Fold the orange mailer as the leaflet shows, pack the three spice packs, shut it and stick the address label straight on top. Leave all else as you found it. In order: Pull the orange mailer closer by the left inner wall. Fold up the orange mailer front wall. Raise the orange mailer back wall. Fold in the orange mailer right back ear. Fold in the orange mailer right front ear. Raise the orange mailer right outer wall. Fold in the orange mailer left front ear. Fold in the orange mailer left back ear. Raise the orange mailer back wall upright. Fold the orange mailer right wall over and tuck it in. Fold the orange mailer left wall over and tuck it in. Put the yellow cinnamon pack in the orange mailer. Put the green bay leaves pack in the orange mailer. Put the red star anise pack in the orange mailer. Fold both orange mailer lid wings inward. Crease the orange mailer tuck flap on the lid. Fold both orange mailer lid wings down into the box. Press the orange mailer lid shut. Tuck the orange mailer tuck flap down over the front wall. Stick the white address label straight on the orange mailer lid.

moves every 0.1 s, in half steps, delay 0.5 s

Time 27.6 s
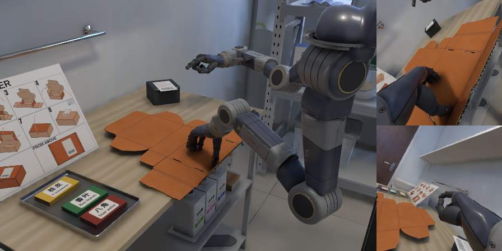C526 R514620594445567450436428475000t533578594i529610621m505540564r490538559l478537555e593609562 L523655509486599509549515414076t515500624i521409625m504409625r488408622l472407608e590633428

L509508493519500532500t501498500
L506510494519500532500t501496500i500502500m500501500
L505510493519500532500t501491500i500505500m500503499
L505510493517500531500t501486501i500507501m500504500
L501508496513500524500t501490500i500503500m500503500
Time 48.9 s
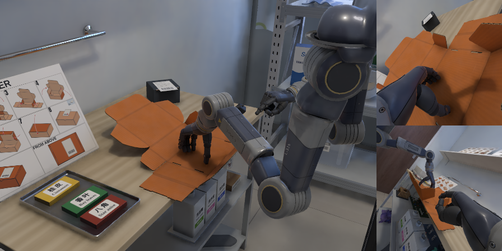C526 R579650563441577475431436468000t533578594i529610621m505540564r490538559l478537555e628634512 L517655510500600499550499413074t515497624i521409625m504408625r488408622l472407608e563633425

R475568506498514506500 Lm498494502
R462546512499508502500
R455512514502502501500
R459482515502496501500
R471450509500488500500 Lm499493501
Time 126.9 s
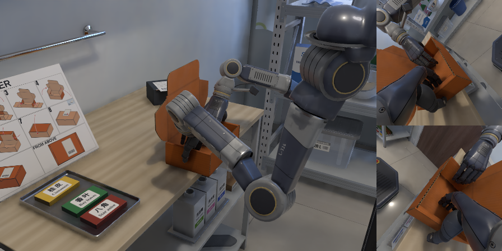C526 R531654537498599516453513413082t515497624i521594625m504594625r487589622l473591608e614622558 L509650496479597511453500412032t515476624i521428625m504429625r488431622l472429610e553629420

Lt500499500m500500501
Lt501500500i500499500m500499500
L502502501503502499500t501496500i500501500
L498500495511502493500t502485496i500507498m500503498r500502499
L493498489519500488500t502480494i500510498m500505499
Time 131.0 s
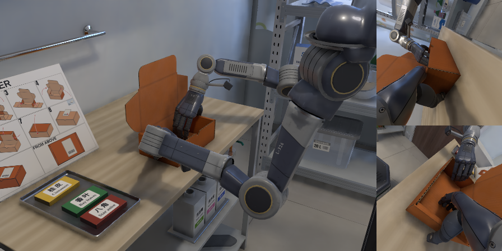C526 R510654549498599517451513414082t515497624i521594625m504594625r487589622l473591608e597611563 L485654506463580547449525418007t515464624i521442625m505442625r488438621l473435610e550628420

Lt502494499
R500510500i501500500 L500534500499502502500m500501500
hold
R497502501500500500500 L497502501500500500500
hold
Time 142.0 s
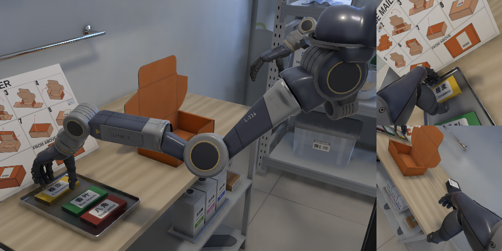C526 R582620594490600500401490506085t515497624i521596625m504597625r487597622l473596607e639627551 L423650460500600500590500457061t515492624i521415626m504415625r488415622l473413609e519605422

L503514499
L502508501
L502502501
hold
hold
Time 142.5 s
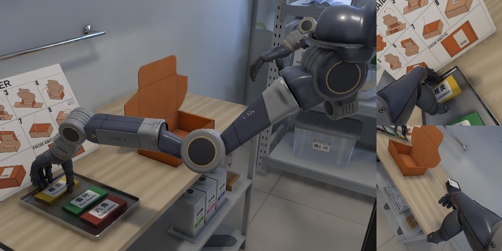C526 R582620594490600500401490506085t515497624i521596625m504597625r487597622l473596607e639627551 L422653460500600500588500452061t515492624i521415626m504415625r488415622l473413609e518603423

Lt500495500i500504500m500505500r500505500l500505500
hold
Lt500495500i500504500m500505500r500505500l500505500
Lt500496500i500505500m500505500r500505500l500505500
Lt500501500i500505500m499500500r500505500l500505500
Lt500499500i500500499m499500500
Lt500490499i500502499m500502499r500501499
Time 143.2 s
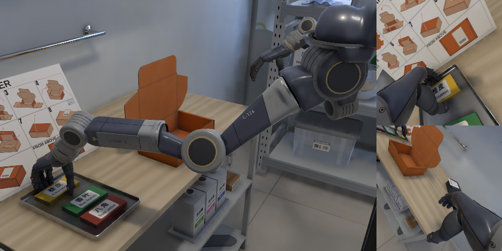C526 R582620594490600500401490506085t515497624i521596625m504597625r487597622l473596607e639627551 L422655460500600500588500452059t515491624i521416626m504416625r488416622l473414609e518603423

Lt501480497i500506499m501505499r500502499
Lt501477496i500511499m501506499r500504499
Lt501479497i500512499
L503498499t500479497i500514499m500508499l499502500
hold
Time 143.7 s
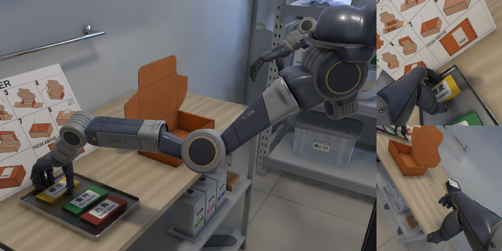C526 R582620594490600500401490506085t515497624i521596625m504597625r487597622l473596607e639627551 L422655460500600500588500452053t515489624i521421625m503420625r488423622l473423609e518603423

L503478499t500478496
L503440499i499512498l500501500
L503414499
L504408501500502500500e484476486
L516416508500508500500
L536428517500518500500
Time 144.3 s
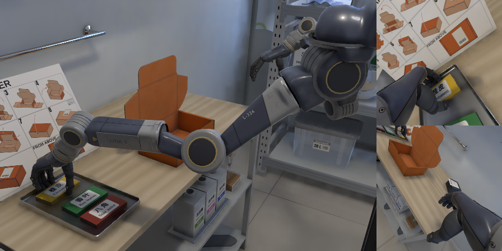C526 R582620594490600500401490506085t515497624i521596625m504597625r487597622l473596607e639627551 L422654460500600500588499452049t516486624i521422626m504422625r487423622l472425609e518603423

L556450528501528498500
L569476533501534498500
L575492535501538498500
L575496535500538500500
L575496535500538500500
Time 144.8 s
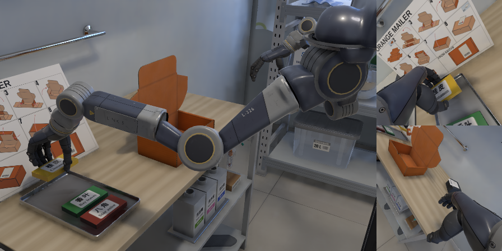C526 R582620594490600500401490506085t515497624i521596625m504597625r487597622l473596607e640627551 L424632461500600499585500448049t516486624i520422625m504422625r487423621l472425609e516600419

L575498535501538498500
L574498536501538498500
L574496536501538498500e511510498
L574496536501538498500
L573496534501538498500
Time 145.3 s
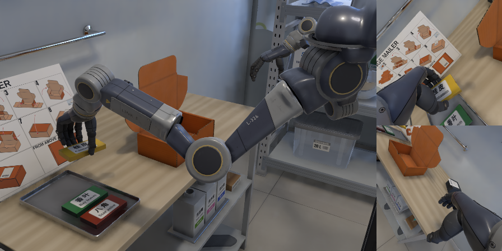C526 R582620594490600500401490506085t515497624i521596625m504597625r487597622l473596607e640627551 L443627470499600499564500423049t516486624i520422625m504422625r487423621l472425609e522607417

L574496536500538500500
L573496540500536500500
L572498548501536498500t499477496i500512498
L569498558501538498500
L566502572500536500500
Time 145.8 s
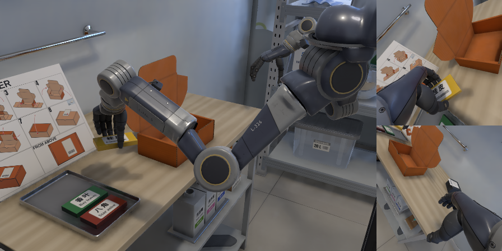C526 R582620594490600500401490506085t515497624i521596625m504597625r487597622l473596607e639627551 L463626480500600500532500405049t516486624i520422625m504422625r487423621l472425609e525611417

L560504582500534500500
L556506589501534498500
L553506591501532498500e478478550
L553506591500532500500
L553504591502530501500
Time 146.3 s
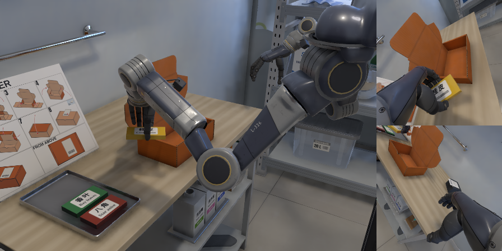C526 R582620594490600500401490506085t515497624i521596625m504597625r487597622l473596607e639627551 L483625494500600500497500400049t515486624i521422625m504422625r487423621l472425609e526613423

L552506592502530501500
L553506591500532500500
L541504570502524501500
L519500530502510501500
hold
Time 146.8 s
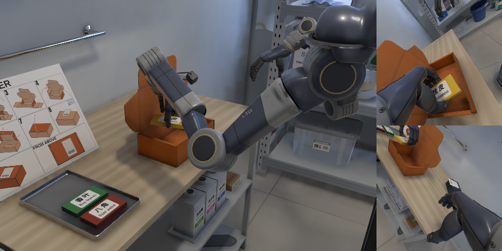C526 R582620594490600500401490506085t515497624i521596625m504597625r487597622l473596607e639627551 L498627519500600499465499406049t515486624i521422625m504422625r487423621l472425609e521607439

hold
hold
hold
hold
L501500498
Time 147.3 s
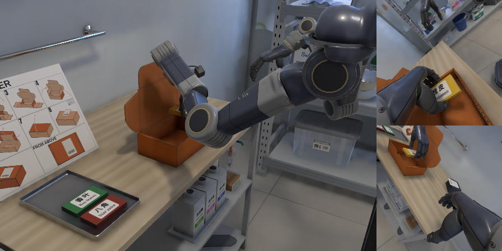C526 R582620595490600500401490506085t515497624i521596625m504597625r487597622l473596607e640627551 L508629537500600499447499415049t515486624i521422625m504422625r487423621l472425609e521602451

hold
hold
hold
L501530496
L501562496500502500500
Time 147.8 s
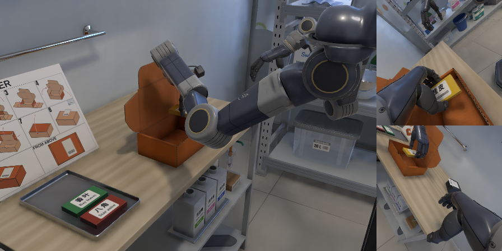C526 R582620594490600500401490506085t515497624i521596625m504597625r487597622l473596607e639627551 L508629537500600500448500415049t515486624i521422625m504422625r487423621l472425609e521602450

L499574496
L501572498
L501562498e510514495
L501550498e508510496
L501540496e509508499
L501532496e506506500
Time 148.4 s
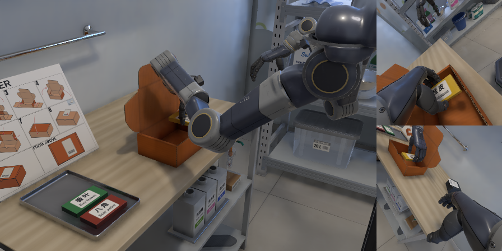C526 R582620594490600500401490506085t515497624i521596625m504597625r487597622l473596607e640627551 L508638536500600499447500415049t515486624i521422625m504422625r487423621l472425609e523605450

L501518498
hold
hold
Lt500483498i500509499m500505499r501502500
Lt500494500i500503500m500502500r500501500
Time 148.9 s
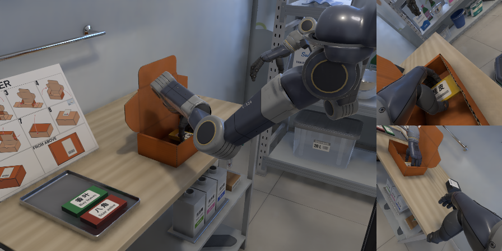C526 R582620594490600500401490506085t515497624i521596625m504597625r487597622l473596607e640627551 L508653536500600499447499415049t515486624i521422625m504422625r487423621l472425609e526609449

Lt500501500i500499500m500499500r500499500l500499500
Lt500502500i500498500m500498500r500498500l500497500
Lt500502500i500497500m500497500r500497500l500496500
Lt500503500i500496500m500496500r500496500l500495500
Lt500503500i500496500m500495500r500494500l501492500
Lt500502500i500497500
L501492498
L501460498l499497500
L501424498t500499500m501499500l499498500
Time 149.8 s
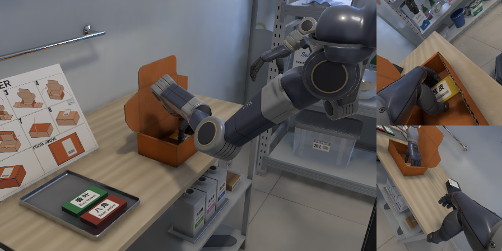C526 R582620594490600500401490506085t515497624i521596625m504597625r487597622l473596607e640627551 L508655536500600499447499415054t515489625i521420626m504420625r487421622l472423609e526610449

L501410498
L498410493500498500500
L489418477500492500500
L476432453501486498500
L462460427501478498500
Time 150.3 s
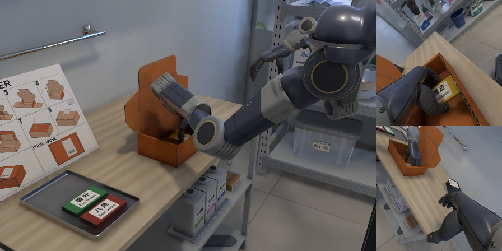C526 R582620594490600500401490506085t515497624i521596625m504597625r487597622l473596607e639627551 L508651536500600499447500415061t515492625i521415626m503415625r487415622l473414609e526609449

L453484411500472500500e500518434
L448494406500470500500e505520432
L451494404498470499500e511520438
L451494404498470499500e513518443
L448494406500468500500e514514448
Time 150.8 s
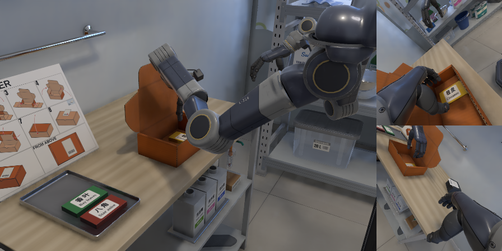C526 R582620595490600500401490506085t515497624i521596625m504597625r487597622l473596607e640627551 L505629532500600500452500412061t515491625i521415626m504415625r487415622l472413609e521605446

L447496409500466500500
L447500414498466499500
L449502423498464499500
L450502432499464502500
L453506441499464502500
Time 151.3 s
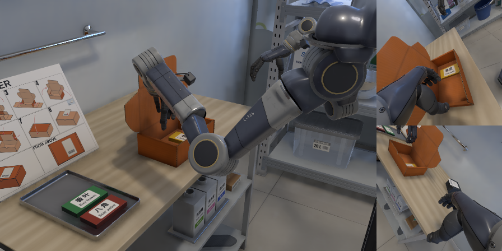C526 R582620594490600500401490506085t515497624i521596625m504597625r487597622l473596607e640627551 L489626504500600500482500402061t515491625i521415626m504415625r487415622l472413609e524611425

L455508448500464500500
L454508450500464500500
L454508450500462500500
L456508449499462502500
L456506451499464502500e503498484
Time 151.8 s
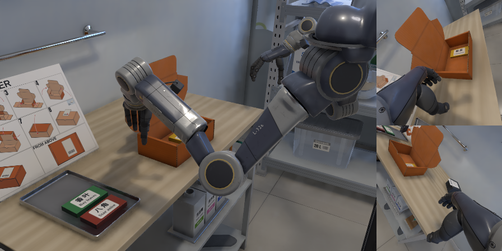C526 R582620594490600500401490506085t515497624i521596625m504597625r487597622l473596607e639627551 L476626484500600500513500401061t515491625i521415626m504415625r487415622l472413609e528614418

L454506450500464500500
L454508450498464499500
L456508451499464502500
L456506451499462502500
L456506451500462500500
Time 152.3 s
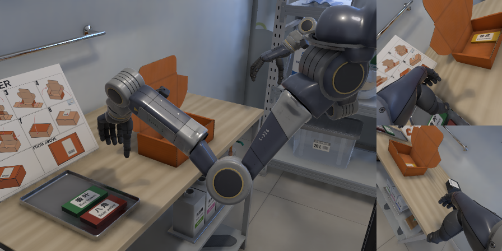C526 R582620594490600500401490506085t515497624i521596625m504597625r487597622l473596607e639627551 L461629469500600500550500414061t515491625i521415626m504415625r487415622l472413609e531615413

L459506454499466502500
L476504471499480502500
L493500489
hold
hold
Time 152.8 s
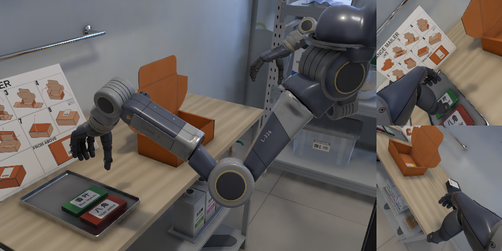C526 R582620594490600500401490506085t515497624i521596625m504597625r487597622l473596607e639627551 L448631455501600500577500437061t515491625i521415626m504415625r487415622l472413609e530614411

hold
hold
L504498501
hold
hold
L502500501
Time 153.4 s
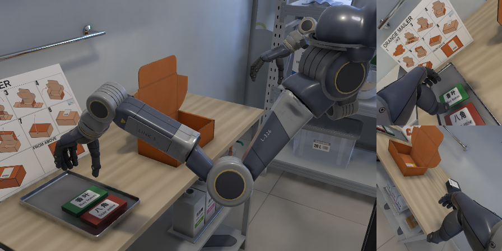C526 R582620594490600500401490506085t515497624i521596625m504597625r487597622l473596607e639627551 L443632450500600500585500447061t515491625i521415626m504415625r487415622l472413609e530614411

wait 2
L501524498t500492500i500508500m500508500r500508500l500509500
L501548498t500498500i500501500m500501500r500505500l500506500
L501558498500502500500t501491499i500504499m500502499r500505500l500505500
L501556498t500496500i500505500m500505500r500505500l500504500
L501552498500502500500t500496500i500505500m500505500r500505500
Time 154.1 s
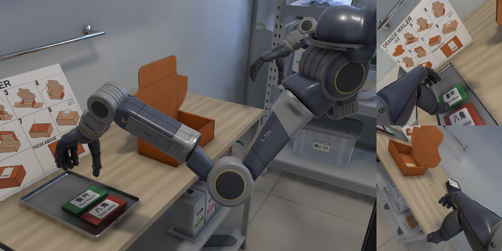C526 R582620594490600500401490506085t515497624i521596625m504597625r487597622l473596607e639627551 L443632450500600500585500447061t515491625i521415626m504415625r487415622l472413609e530614411

L501546498t500497500i500505500m500505500r500504500l500503500
L500532500t500499500i500501500m500501500
L499520502t500490498i500505499m500503499
L492508506t500498500i500501500m499503500
L484500509t500495499i500503500m500502500r500504500l500504500
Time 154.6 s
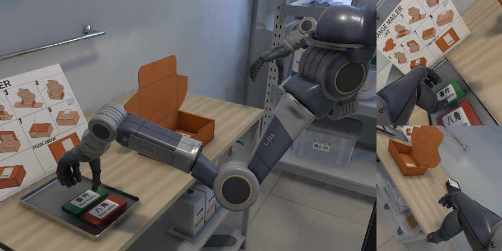C526 R582620594490600500401490506085t515497624i521596625m504597625r487597622l473596607e639627551 L443646450500600500584500446046t515483624i521423625m504421625r487423622l473422609e534617412

L491490507t501487498i500506500m500503500
L503482499t501483497i500508499m500504499e494494492
L506484496t501486498i500507499m500504499
L503492497t501491498i500505499m500503499l500501500
R503498499 Lt501494499i500504499
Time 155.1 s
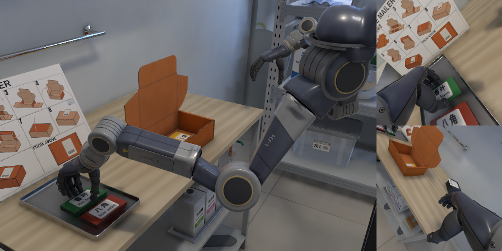C526 R582620594490600500401490506085t515497624i521596625m504597625r487597622l473596607e639627551 L442652451500600500584500445039t515480624i521427625m504425625r487426622l473424609e535618414

Lt501497499i500502499m500502499
Lt501498500
Lt501499500i500501500m500501500
Lt501500500i500499500m499500500r500499500l500499500
Lt500505500i500495500m500496500r500493500l500494500
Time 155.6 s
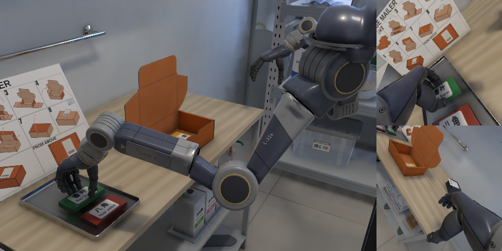C526 R582620594490600500401490506085t515497624i521596625m504597625r487597622l473596607e639627551 L441650451500600500584500446038t514478624i521427626m504424626r487430622l473428609e533617413

Lt500510500i500490500m500492500r500488500l500490500
Lt500511500i500490500m500492500r500488500l500487500
Lr500492500
hold
Lm500499500l500499500
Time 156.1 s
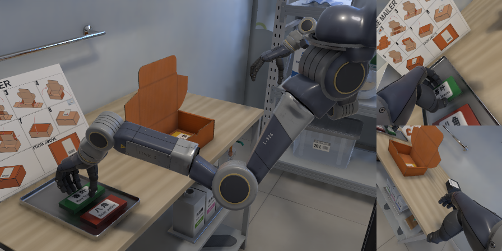C526 R582620594490600500401490506085t515497624i521596625m504597625r487597622l473596607e639627551 L441650451500600500584500446039t515479624i521426625m504424625r487429622l473427609e533617413

hold
L500504500500502500500
L496512499500506500500
L496518499500506500500
L498520499
L502518501
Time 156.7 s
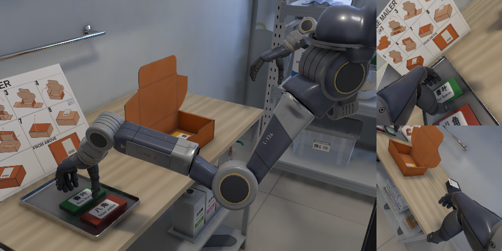C526 R582620594490600500401490506085t515497624i521596625m504597625r487597622l473596607e639627551 L441650451500600500584500446061t515491624i521415625m504415625r487415622l473413609e533617413

L503508499
hold
hold
hold
hold
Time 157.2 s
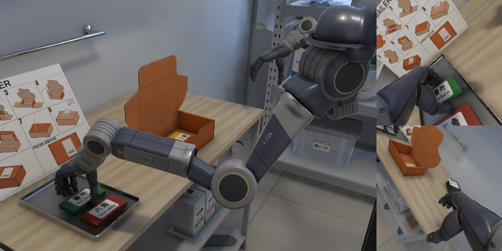C526 R582620594490600500401490506085t515497624i521596625m504597625r487597622l473596607e639627551 L440654451500600500582500443061t515491624i521415625m504415625r487415622l473413609e533617413

hold
hold
L500496500
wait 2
L503500499
Lt500495500i500505500m500504500r500504500l500503500
Lt500494500m500505500r500505500l500504500
Li500505500m500505500r500505500l500504500
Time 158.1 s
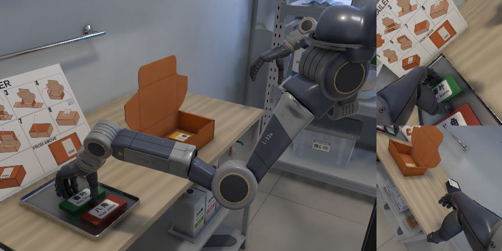C526 R582620594490600500401490506085t515497624i521596625m504597625r487597622l473596607e639627551 L440654451500600500582500443061t515491624i521415625m504415625r487415622l473413609e533617413

Lt499500500i500501500m500505500r500505500l500503500
Lm501500500r500505500l500504500
Lt500491500i500504500m500501500l500505500
Lt501482498i500508499m500502499
Lt501477496i500511499m500505499r500504499
hold
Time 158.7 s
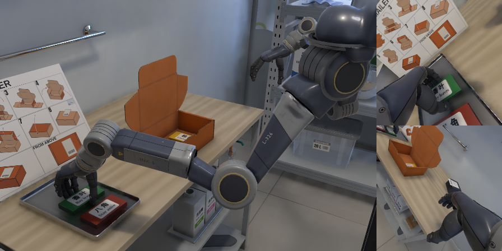C526 R582620594490600500401490506085t515497624i521596625m504597625r487597622l473596607e639627551 L440654451500600500582500443053t515488624i521420625m504420625r487421622l473418610e533617413

Lt500478496i500513498m500507499l500502500
L501492498t500479496
L501460498
L502426501r501504499
L504410501
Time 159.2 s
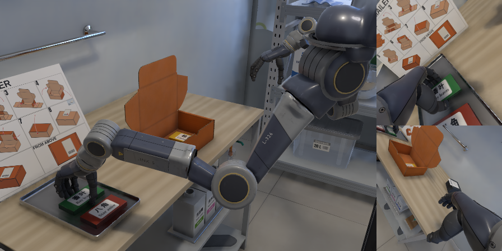C526 R582620594490600500401490506085t515497624i521596625m504597625r487597622l473596607e639627551 L440654451500600500582500443049t516485624i521420625m504421625r487422622l473423610e533617413

L506410502500504500500
L518422515500514500500
L534436531500522500500
L547462542500530500500
L553484548500536500500e500502500
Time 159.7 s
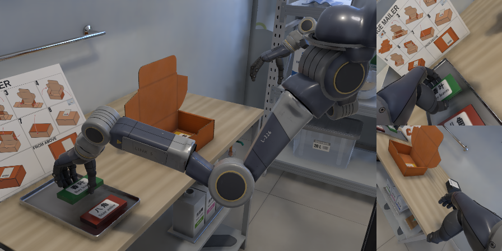C526 R582620594490600500401490506085t515497624i521596625m504597625r487597622l473596607e639627551 L440641451500600500582500443049t516485624i521421625m504422625r488423621l473424610e530614412

L554494551501536498500e502504501
L553496548501536498500e502504505
L555496549500536500500
L555494549500536500500
L555494549501536498500
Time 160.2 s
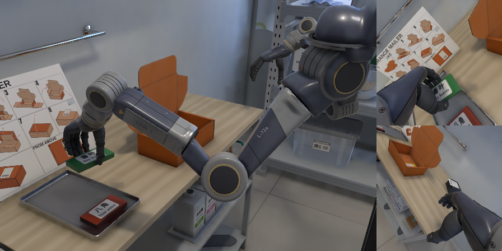C526 R582620594490600500401490506085t515497624i521596625m504597625r487597622l473596607e639627551 L450627460499600500567500426049t516485624i521421625m504422625r488423621l473424610e527612412

L553494548501536498500
L553494548500536500500t499478496
L553496548500536500500
L554496551501536498500
L551498554501536498500
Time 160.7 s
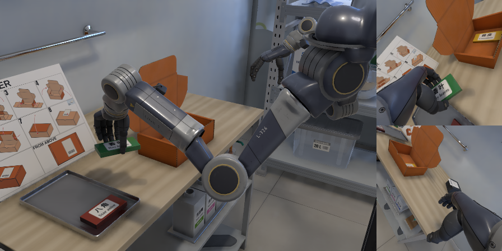C526 R582620594490600500401490506085t515497624i521596625m504597625r487597622l473596607e639627551 L465626474500600500537500407049t516485624i521421625m504422625r488423621l473424610e528613414

L546500556500536500500
L543502559500536500500
L540504563503536499500e481482529
L539506564503536499500
L536506566500536500500
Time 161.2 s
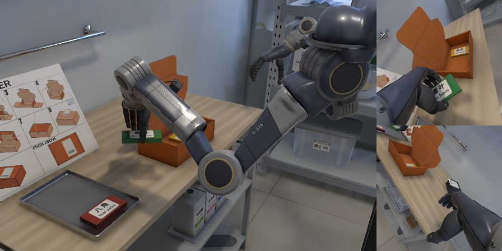C526 R582620594490600500401490506085t515497624i521596625m504597625r487597622l473596607e639627551 L479625488500600499503499400049t515485624i521421625m504422625r488423621l473424610e526613420

L538508566500536500500
L538508568502536501500
L535506563502532501500
L522502535500520500500
L507500509
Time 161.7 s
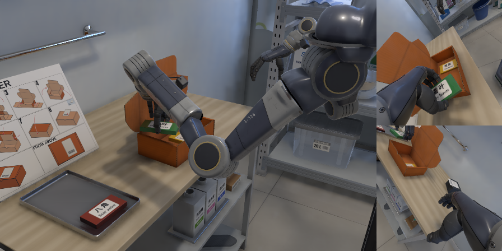C526 R582620594490600500401490506085t515497624i521596625m504597625r487597622l473596607e639627551 L489627504500600500471500404049t515485624i521421625m504422625r488423621l473424610e523609427

hold
hold
hold
hold
L501500496
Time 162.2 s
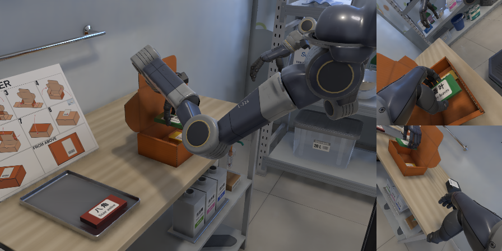C526 R582620594490600500401490506085t515497624i521596625m504597625r487597622l473596607e639627551 L497629519500600499447499415049t515485624i521421625m504422625r488423621l473424610e519604439

hold
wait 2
L501530498
L501564498
L503574499
L503570499
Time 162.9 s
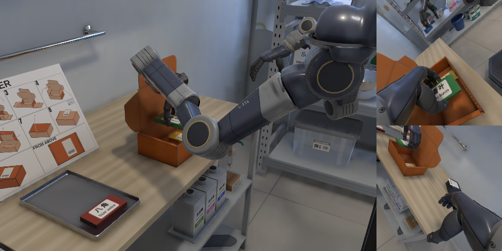C526 R582620594490600500401490506085t515497624i521596625m504597625r487597622l473596607e639627551 L497629519500600500447500415049t515485624i521421625m504422625r488423621l473424610e519604439

L501562498
L501552498
L501540498e506508496
L503530499e503504497
L501518498
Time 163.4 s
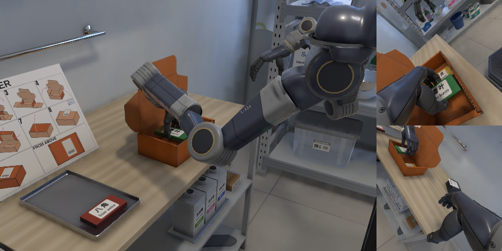C526 R582620594490600500401490506085t515497624i521596625m504597625r487597622l473596607e639627551 L497644519501600499447500415049t515485624i521421625m504422625r488423621l473424610e523609438

hold
hold
Lt500483497i499509499m501505499r500502500
Lt500494500i500503500m500502500r500501500
Lt500501500i500499500m500499500r500499500l500499500
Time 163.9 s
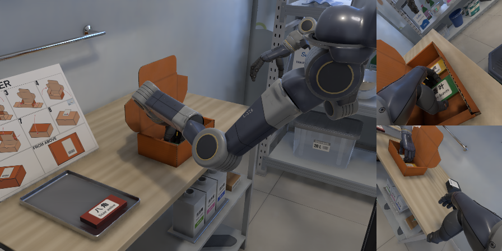C526 R582620594490600500401490506085t515497624i521596625m504597625r487597622l473596607e639627551 L497654519500600499447500415049t515485624i521421625m504422625r488423621l473424610e525612438

Lt500502500i500498500m500498500r500498500l500497500
Lt500502500i500497500m500497500r500497500l500496500
Lt500503500i500496500m500496500r500496500l500495500
Lt500504500i500496500m500496500r500494500l500492500
Lt500503500i500498500r500496500
L503492499t500501500l500496500
L503462499
L501428498
L501414498
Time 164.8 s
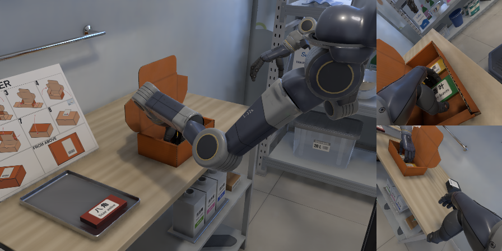C526 R582620594490600500401490506085t515497624i521596625m504597625r487597622l473596607e639627551 L497655519500600499447500415059t515490625i521416625m504416625r487417622l473417610e525612438

L499414496500498500500
L493420483500492500500
L486428468500484500500
L477454452500476500500e494498464
L469480438500468500500
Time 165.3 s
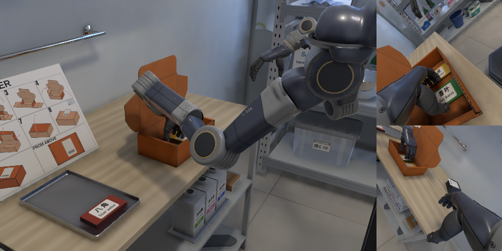C526 R582620594490600500401490506085t515497624i521596625m504597625r487597622l473596607e639627551 L497644519500600500447500415061t515492625i521415625m504415625r487415622l473413610e524610438

L467492431501466498500
L467494431500466500500
L466496433500464500500
L468496434500464500500
L470496434498466499500
